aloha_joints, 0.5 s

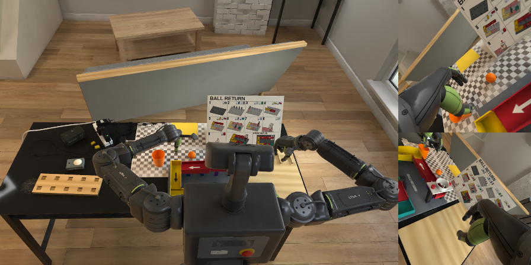R joints 106 84 -103 124 86 -55 12, 412 -296 243, 0 0 -100, 86 50 0, 15, tips 15 26 124, 15 68 126, 6 43 74, -10 40 66, -22 39 59. L joints 76 44 -85 101 49 -64 58, 556 167 148, 0 0 -100, -99 11 0, 53, tips 15 -13 125, 23 -81 125, 6 -81 125, -10 -40 66, -21 -39 60. Torso joints 382. Base. Camera -424 151 1247, 70 -6 -71, -4 -100 5
[1.330, 0.775, -1.492, 1.759, 0.851, -1.123, 1.015, 0.55, 0.015, -0.013, 0.125, 0.023, -0.081, 0.125, 0.006, -0.081, 0.125, -0.010, -0.040, 0.066, -0.021, -0.039, 0.060, 1.851, 1.470, -1.796, 2.171, 1.495, -0.967, 0.207, 0.16, 0.015, 0.026, 0.124, 0.015, 0.068, 0.126, 0.006, 0.043, 0.074, -0.010, 0.040, 0.066, -0.022, 0.039, 0.059, 0.382, 0.000, 0.000, 0.000]

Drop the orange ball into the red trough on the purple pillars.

[1.257, 0.483, -1.533, 1.429, 0.762, -1.016, 1.020, 0.57, 0.015, -0.012, 0.125, 0.023, -0.082, 0.125, 0.006, -0.082, 0.125, -0.010, -0.040, 0.066, -0.021, -0.039, 0.060, 1.843, 1.607, -1.767, 2.214, 1.244, -1.116, 0.638, 0.16, 0.015, 0.027, 0.124, 0.015, 0.068, 0.126, 0.006, 0.044, 0.074, -0.010, 0.040, 0.066, -0.021, 0.039, 0.059, 0.384, 0.000, 0.000, 0.000]
